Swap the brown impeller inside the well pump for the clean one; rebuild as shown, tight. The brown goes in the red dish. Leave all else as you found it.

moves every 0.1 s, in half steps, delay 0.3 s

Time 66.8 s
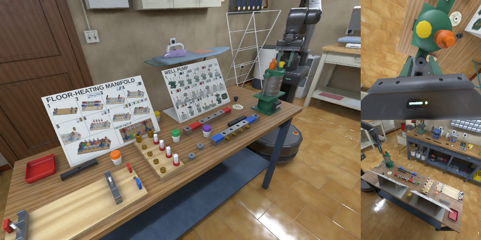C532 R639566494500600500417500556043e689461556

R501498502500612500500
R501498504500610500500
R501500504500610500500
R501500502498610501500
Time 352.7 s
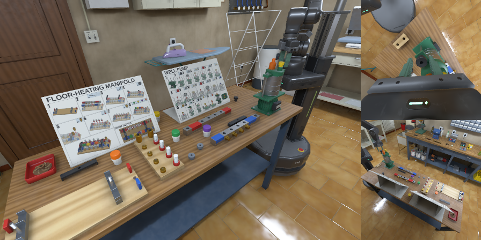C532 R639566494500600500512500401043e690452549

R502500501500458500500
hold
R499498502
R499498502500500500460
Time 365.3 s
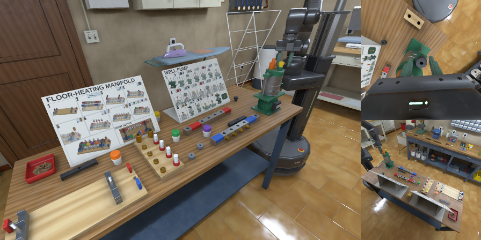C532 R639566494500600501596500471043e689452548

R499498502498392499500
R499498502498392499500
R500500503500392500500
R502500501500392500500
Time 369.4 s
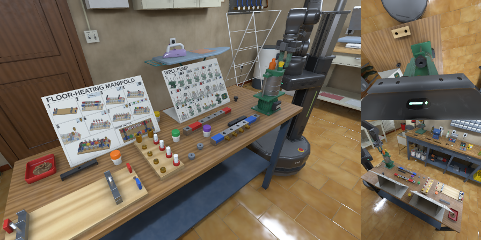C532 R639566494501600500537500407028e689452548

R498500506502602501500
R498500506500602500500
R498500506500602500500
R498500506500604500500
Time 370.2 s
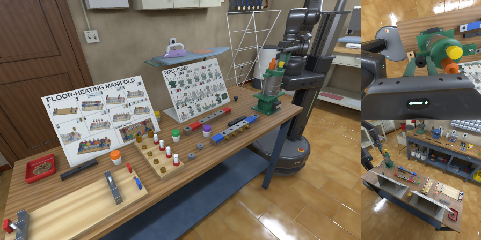C532 R639566493500600499409500459028e689452548

R500500507501604498500
R500500507501604498500
R501500506501602498500
R501500506501602498500
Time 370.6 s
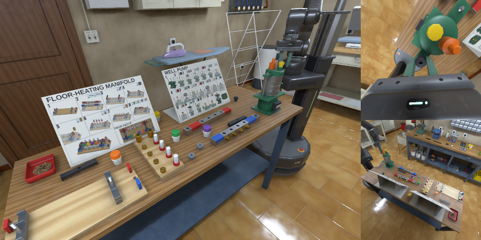C532 R639566493500600499406500534028e689452548

R501500506501604498500
R501500506500596500500
R501500506500560500500
R501500506500522500500
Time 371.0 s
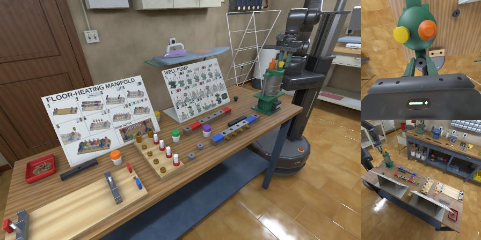C532 R639566494499600500455500589028e689452548

hold
hold
R501500506500502500515
hold
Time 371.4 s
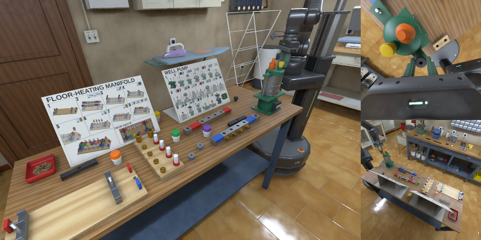C532 R639566494500600500499500600028e689452548

hold
hold
hold
hold
R499484502
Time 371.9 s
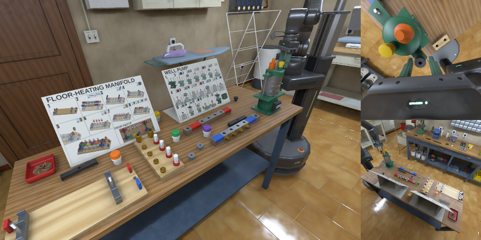C532 R639567494500600500500500600043e689452548

R499458502
R494444505500490500500
R484446511500476500500
R467452518500466500500
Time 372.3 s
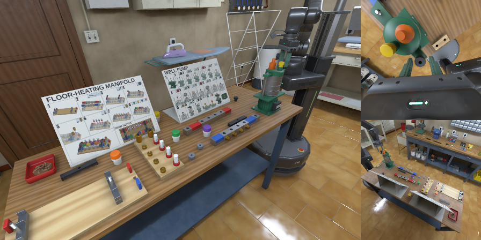C532 R639564494500600500500500600043e690452549

R449460524501462498500
R438468529501462498500
R436474529500464500500
R436486529500464500500
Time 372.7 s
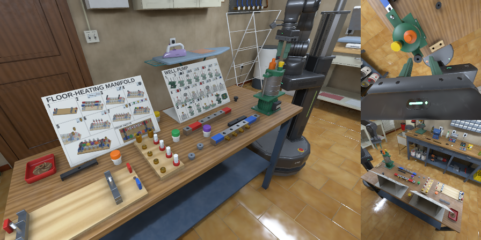C532 R634553497500600500481500598043e692450554

R436504529500462500500
R442526527499462502500
R452546524500462503500
R460558520502462501500
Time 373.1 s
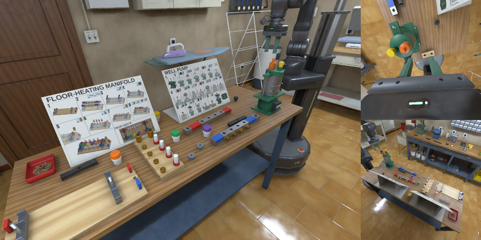C532 R620549502501600500455500589043e687451554

R465566516502462501500
R469568514500462500500
R472568514500462500500
R474568515499464502500
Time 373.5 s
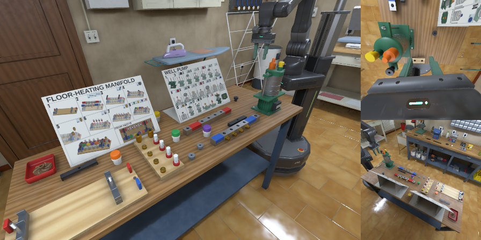C532 R609559507500600500431500572043e679454549

R475570514499464502500
R475570514499462502500
R473570512500462500500
R475568514500464500500
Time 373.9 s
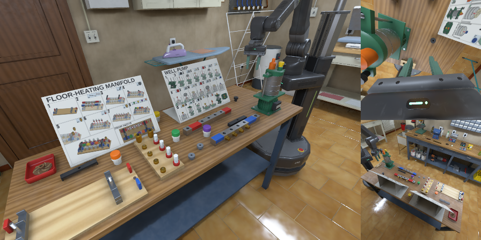C532 R603575510500600500413500550043e669458543

R475568514500464503500
R475568514500462503500
R475568514499462502500
R475568514500462500500
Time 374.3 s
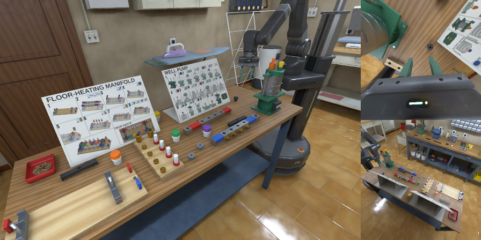C532 R597590512501600500403501524043e658465538

R475568514500462500500
R477560510499464502500
R483546510499464502500
R490528507500472500500
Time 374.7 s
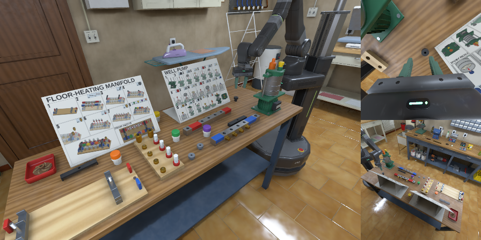C532 R592604515500600500400500498043e647473533

R496510505500486500500
hold
hold
hold
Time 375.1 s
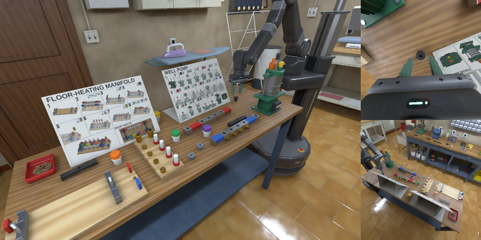C532 R587615516501600500404501472043e639480531

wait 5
R503500500
hold
hold
R502498501
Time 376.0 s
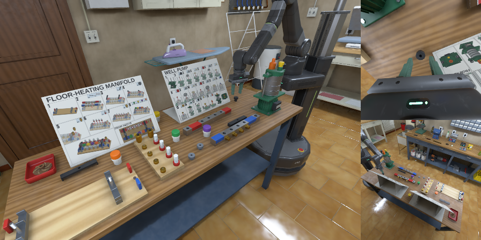C532 R587615517500600500404500471043e639480531

hold
R502502501
R503520500
R503536500
R503538500
R502530501
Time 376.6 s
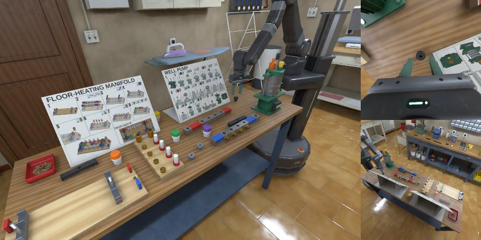C532 R587616516500600500404500472043e639481530

R503518502
R502508501
hold
hold
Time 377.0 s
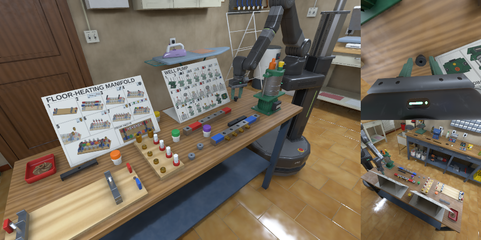C532 R588623516501600500404501471043e635485528

R502498501500500500460
R502498501500500500460
R500498503499500502460
R500498503499500502467
R502494501
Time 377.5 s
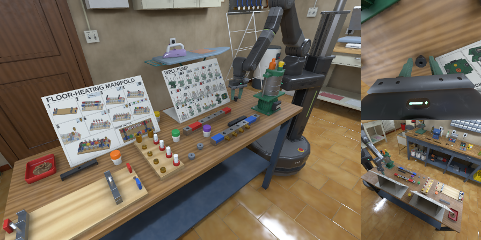C532 R588624516500600500404500471043e635486527

R503472500
R504448498500498500500
R509434492500484500500
R512430484500472500500
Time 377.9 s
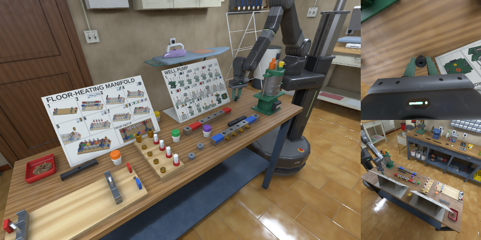C532 R588624516500600500404500472028e635486528

R515430474500466500500
R518432469500464500500
R521434466501464498500
R520436467501466498500
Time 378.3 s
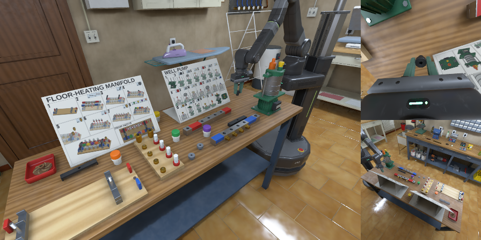C532 R589611514500600500408500461028e642478531

R521436466500466500500
R521434466500464500500
R521434466500464500500
R520436467498466499500
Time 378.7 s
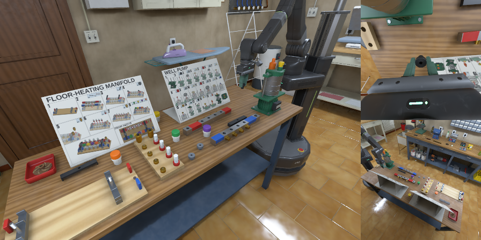C532 R593598507500600500420500441028e651471532

R520436467498466499500
R521434466500466500500
R522436464500464500500
R522438464500464500500
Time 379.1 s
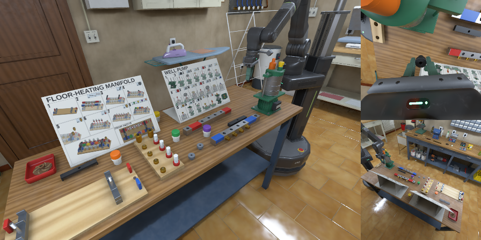C532 R597583499500600500441500419028e660465533

R523440460500466500500
R525444456498466499500
R529452452498464499500
R531462448500464500500
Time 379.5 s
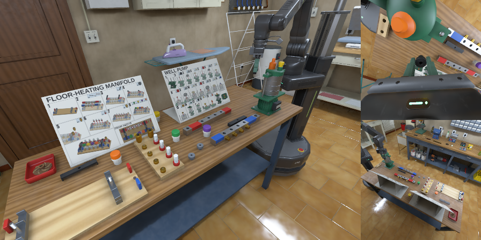C532 R601569491500600500464500407028e667462535

R529480452500466500500
R522502461500468500500
R513520480498480499500
R506528495
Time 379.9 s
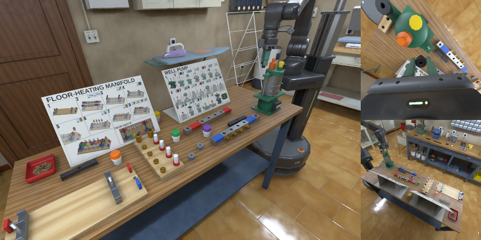C532 R607559480500600500491500400028e672461533

R502520501
hold
hold
hold
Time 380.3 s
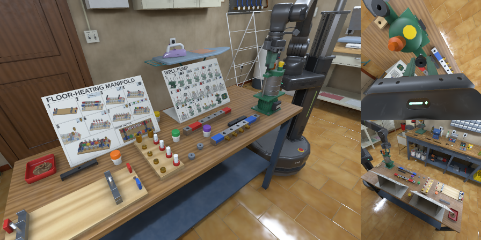C532 R610562474501600500506500400028e672462530

R502502504
R502506504
R503508502
R502510501
R500508503
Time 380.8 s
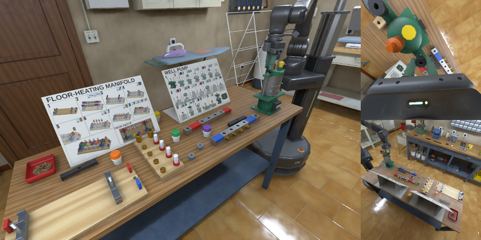C532 R610563474501600500506500400028e671462529

R502504504500506500500
R502502504502544501500
R502502504500584500500
R502502504500602500500
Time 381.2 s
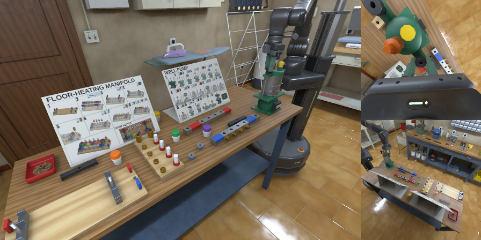C532 R610565474500600500506500400028e671463529

R502502504500606500500
R500502503500608500500
R500502503500608500500
R500502503500608500500
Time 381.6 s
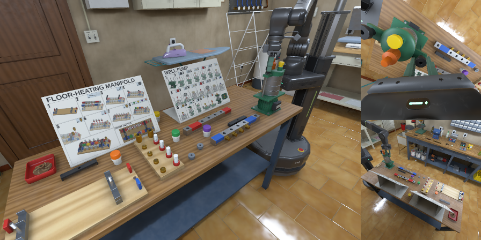C532 R610565474500600500456500410028e671463529

R500502503500608500500
R500502503500608500500
R500502503500606500500
R500502503500606500500
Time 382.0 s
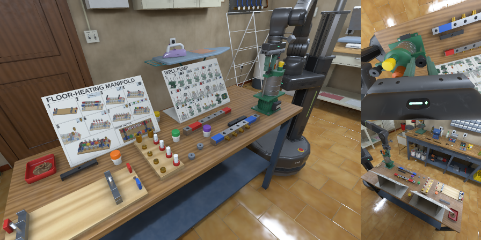C532 R610565474500600500405500469028e671463529

R500502503500608500500
R500502503500608500500
R500502503500608500500
R500502503500608500500
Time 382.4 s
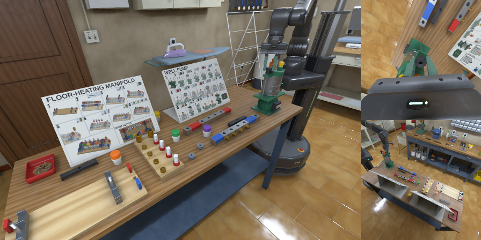C532 R610565474500600500411500546028e671463529

R499502504500606500500
R499502504500606500500
R501502506500608500500
R501502506500608500500
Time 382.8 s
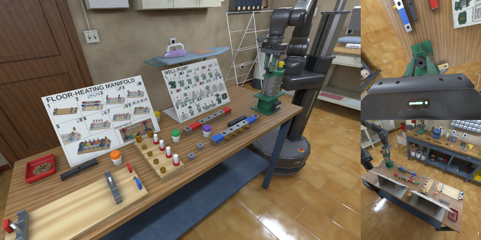C532 R610565474500600500472500596028e671463529

R501500506500608500500
R502498504500608500500
R502498504500606500500
R502496504500606500500
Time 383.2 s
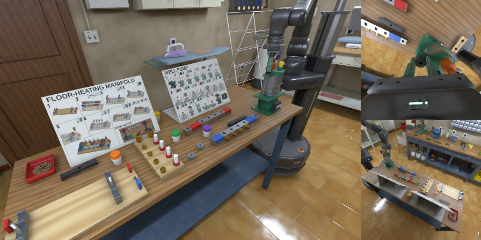C532 R610565474500600500549500587028e671463529

R502496504500606500500
R502494504500606500500
R502494504500600500500
R502492504500562500500
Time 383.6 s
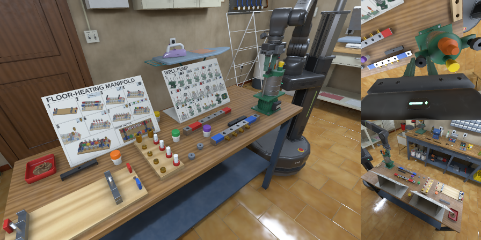C532 R610565474500600500593500536028e671463529

R502492504500522500500
hold
hold
R502492504500498500515
